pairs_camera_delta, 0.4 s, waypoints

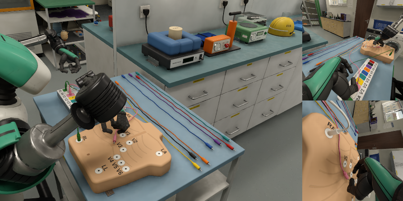R -133 126 903, -2 99 -10, 100 2 6, 6, tips 17 32 107, 18 63 108, 6 43 74, -10 40 66, -22 39 60. L -391 -125 1189, -3 98 -18, -100 -3 -2, 5, tips 18 -32 106, 18 -61 107, 7 -43 74, -10 -40 66, -21 -39 60. Base. Camera 1523, 5 -84 -53

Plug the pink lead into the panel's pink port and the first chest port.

R: position x=-2 y=+22 z=+15 rotation rx=-0.1 ry=+0.6 rz=+0.4 thumb thumb_x=+0 thumb_y=+0 thumb_z=+0 index index_x=+0 index_y=-1 index_z=+0 middle middle_x=+0 middle_y=+0 middle_z=+0 ring ring_x=+0 ring_y=+0 ring_z=+0 little little_x=+0 little_y=+0 little_z=+0 | L: position x=+0 y=+0 z=+1 grip=+1 thumb thumb_x=+0 thumb_y=+0 thumb_z=+0 index index_x=+0 index_y=+0 index_z=+0 middle middle_x=+0 middle_y=+0 middle_z=+0 ring ring_x=+0 ring_y=+0 ring_z=+0 little little_x=+0 little_y=+0 little_z=+0 | base forward=+0 left=+0 turn_left=+0.0
